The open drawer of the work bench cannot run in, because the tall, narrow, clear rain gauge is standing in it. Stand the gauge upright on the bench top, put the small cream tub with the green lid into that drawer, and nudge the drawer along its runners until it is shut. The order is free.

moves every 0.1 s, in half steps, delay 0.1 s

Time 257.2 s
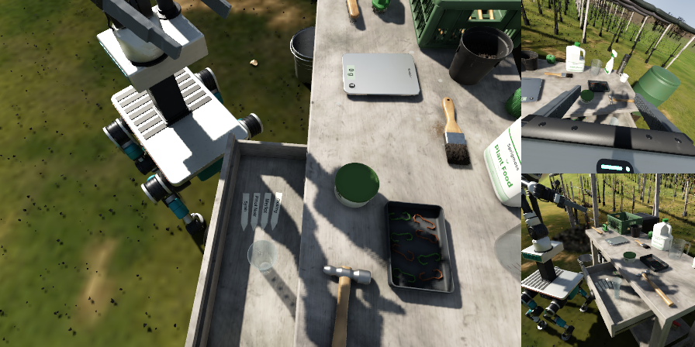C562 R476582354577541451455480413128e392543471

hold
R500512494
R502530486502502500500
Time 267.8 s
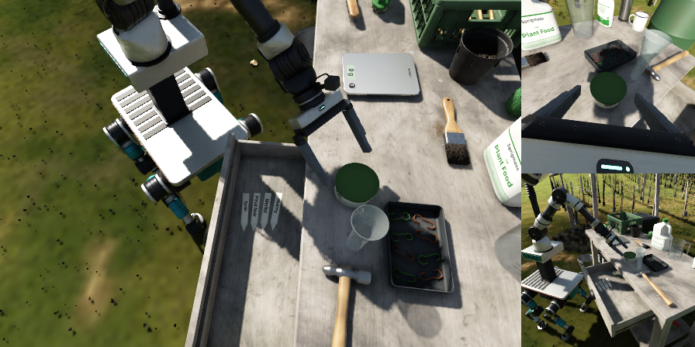C562 R546671339548565441422499437128e455564411

R543558447
R541556449
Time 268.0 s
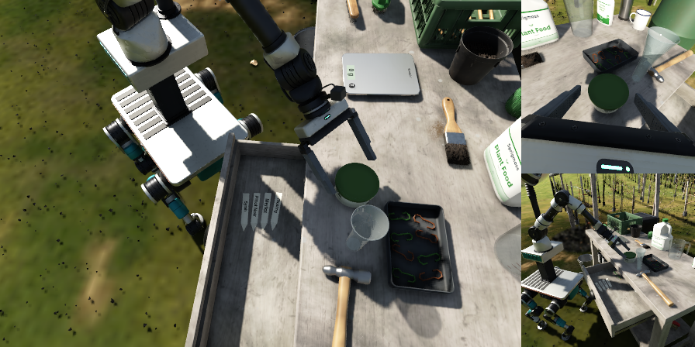C562 R549675334548565441422500437128e458568409

R533544461
R525532469
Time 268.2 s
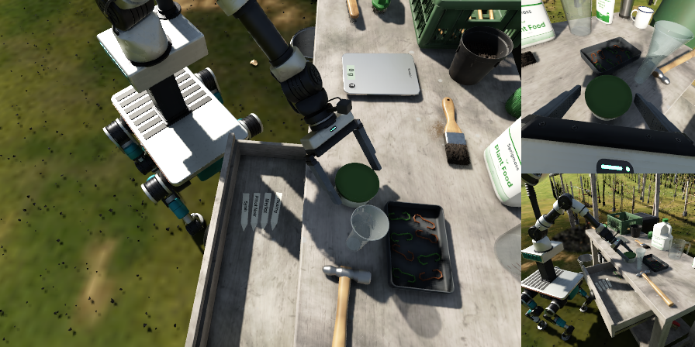C562 R553680330548564441422500437128e461573405

R516520480
hold
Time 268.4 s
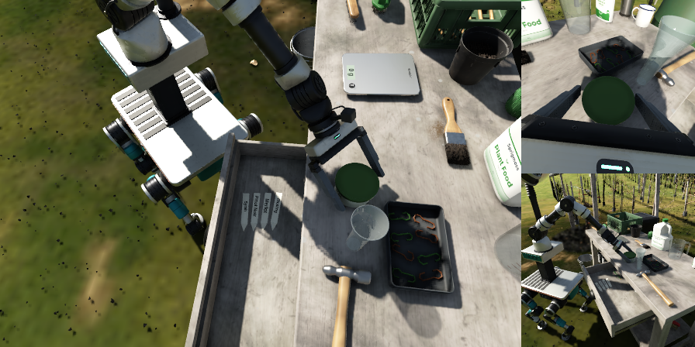C562 R554683328548564441422500437128e464577403

hold
hold
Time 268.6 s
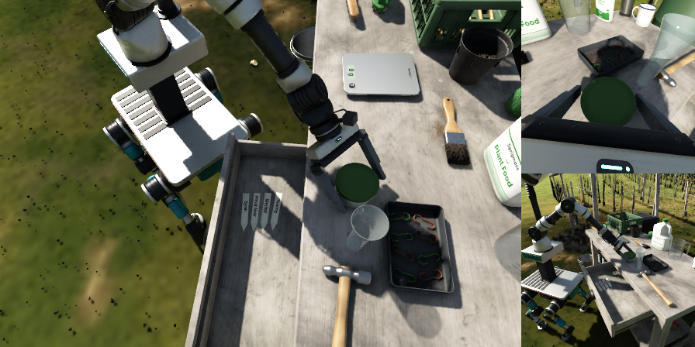C562 R555684327548564441422500437128e465579403

hold
R500500500500500500473
hold
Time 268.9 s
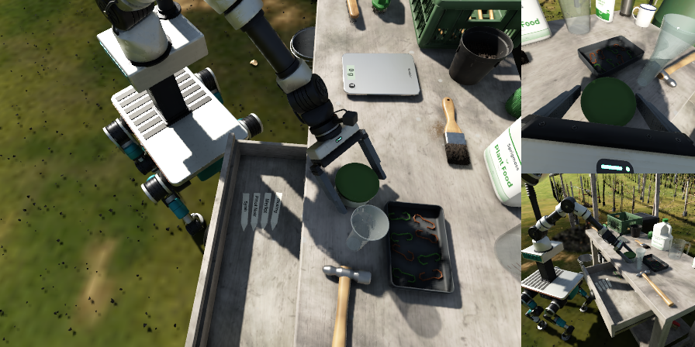C562 R555684327548564441422500437128e465579403

hold
hold
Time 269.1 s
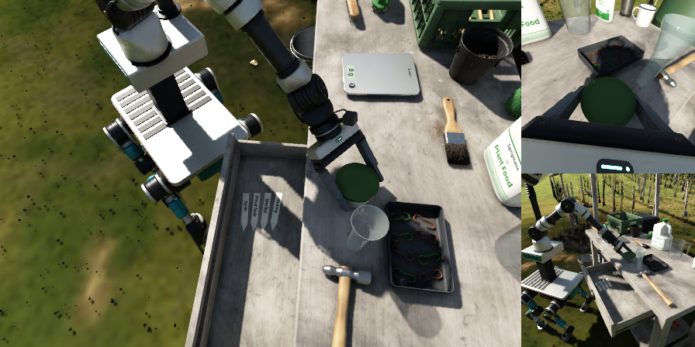C562 R555684327548564441422500437106e465579403

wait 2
R496482500
R486464496
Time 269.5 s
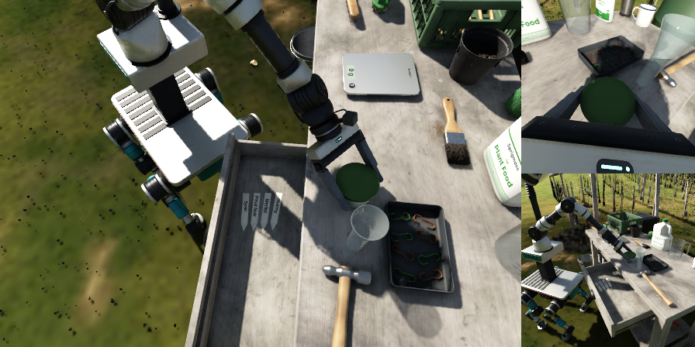C562 R555684327548564441422500437106e465579403

R456446487500506500500
R425444476500512500500
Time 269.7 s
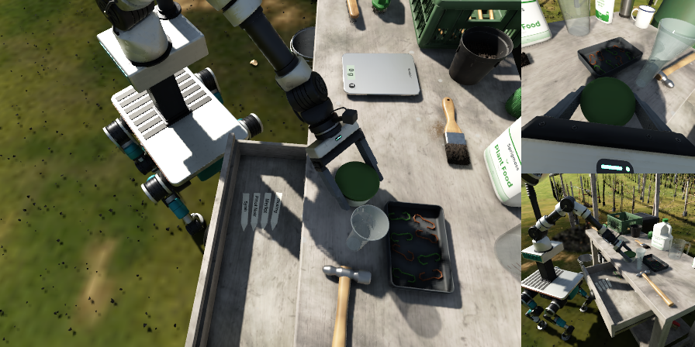C562 R554681327549564441422500437106e464578403

R393456467500522500500
R373470461500526500500
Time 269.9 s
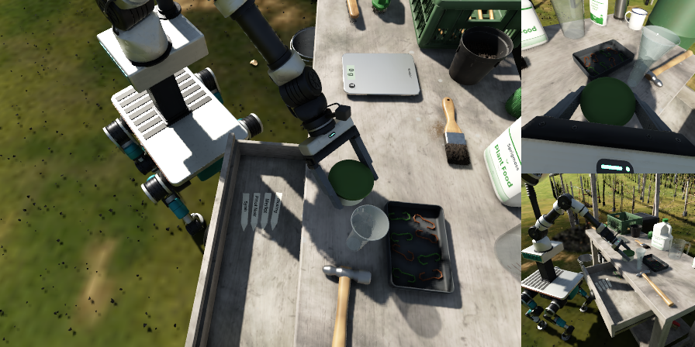C562 R548676325546564439420500440106e461573404

R365486459500530500500
R359494456500534500500e460468503
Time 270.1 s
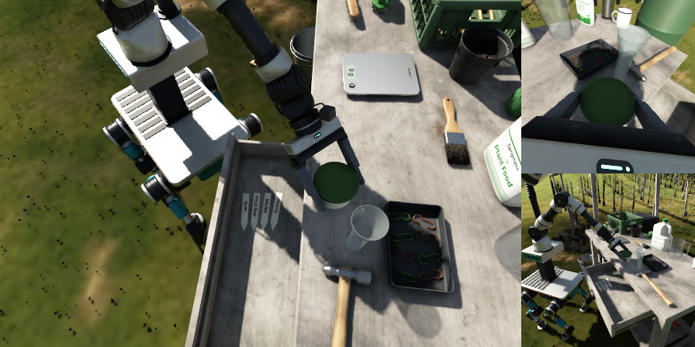C562 R537674321542564435416500446106e456569405

R359498458500536500500
R361502458500536500500
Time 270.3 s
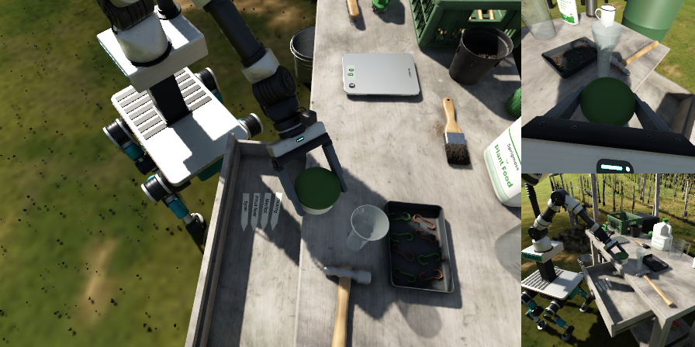C562 R526674318535564432411501454106e452566404

R361512456500538502500
R367530457500536502500
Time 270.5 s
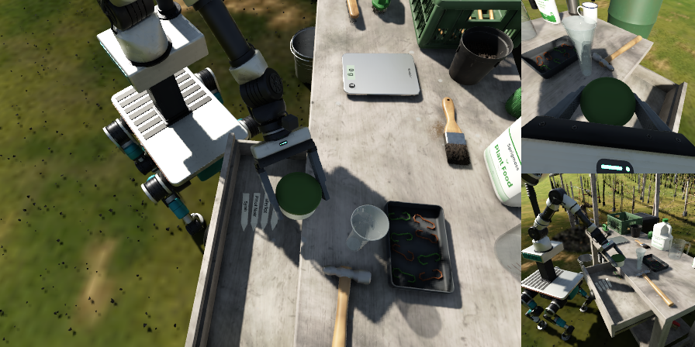C562 R514674314528564429407501464106e449564405

R385556457500536502500
R407584458500534500500
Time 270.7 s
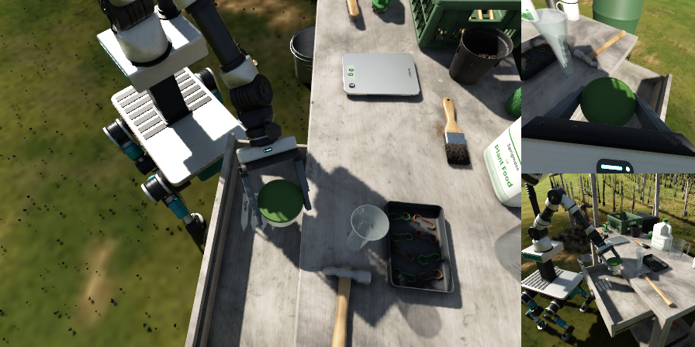C562 R503676310520564426403500474106e448564404

R439608460500532500500
R463624465500528500500
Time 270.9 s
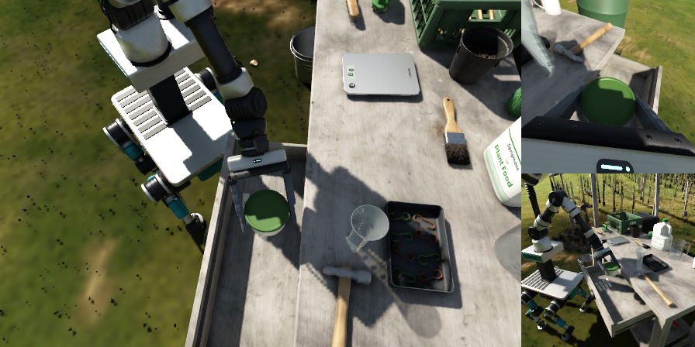C562 R496684307513564425401500484106e448567400

R483630472500522500500
R493632476500516500500
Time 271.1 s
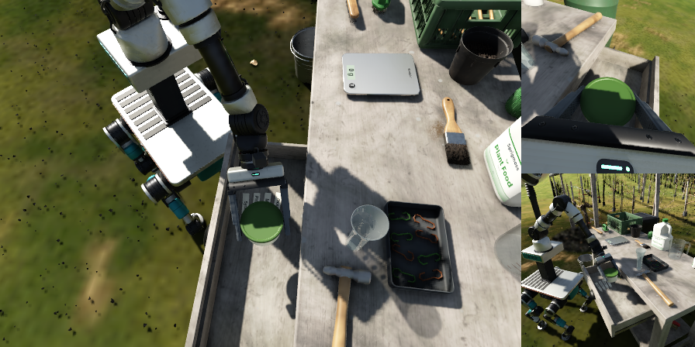C562 R493694304506564424400500492106e452574395

R499624478e541604457
R501614480500504500500
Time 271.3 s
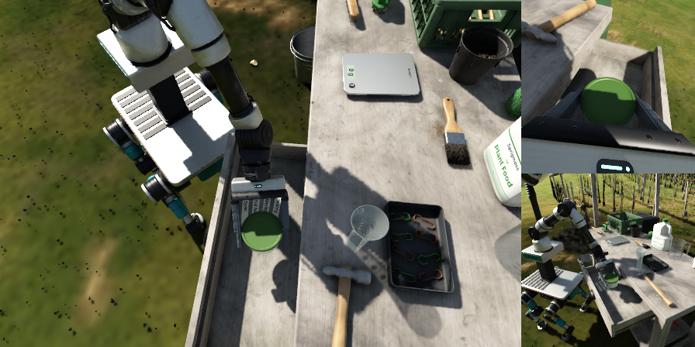C562 R492705302503564423400500496106e456583390

R500592482
R500572486
